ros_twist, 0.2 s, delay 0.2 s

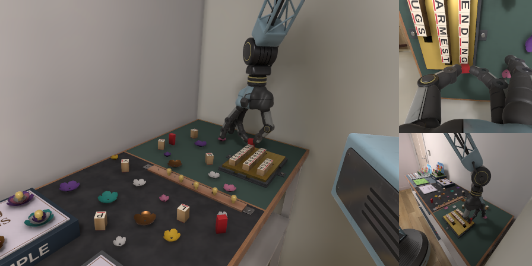R 732 254 61, -3 -4 -100, 50 87 -6, 13, tips 0 -19 175, 30 94 176, 0 17 177, -30 95 176. Base. Camera -102 374 394, 93 6 -37, 9 -99 6

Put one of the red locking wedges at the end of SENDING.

twist: {linear: {x: -0.001, y: -0.003, z: -0.005}, angular: {x: 0.07, y: -0.05, z: 0.00}}
gripper: {position: 0.000}
thumb: {thumb_x: 0.000, thumb_y: 0.000, thumb_z: 0.000}
index: {index_x: 0.000, index_y: 0.000, index_z: 0.000}
middle: {middle_x: 0.000, middle_y: 0.000, middle_z: 0.000}
ring: {ring_x: 0.000, ring_y: 0.000, ring_z: 0.000}
cmd_vel: {linear: {x: 0.000, y: 0.000}, angular: {z: 0.00}}
